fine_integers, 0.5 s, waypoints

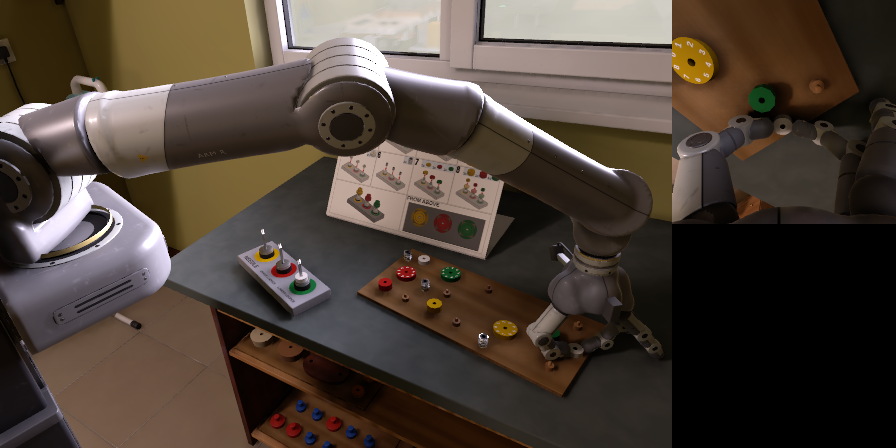R 621 -463 771, 0 0 -100, 82 -57 0, 21, tips 0 -25 157, 30 112 167, 0 20 159, -30 117 164. Camera -31 -678 1406, 54 66 -51, 74 -67 -9
62070,-46259,77071,27853,14529,22,2121,0,-2462,15709,3034,11221,16656,0,1989,15937,-3034,11665,16388

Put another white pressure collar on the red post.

61748,-45461,79244,27806,14669,12,1749,0,-2327,15677,3034,11092,16749,0,1737,15887,-3034,11022,16751
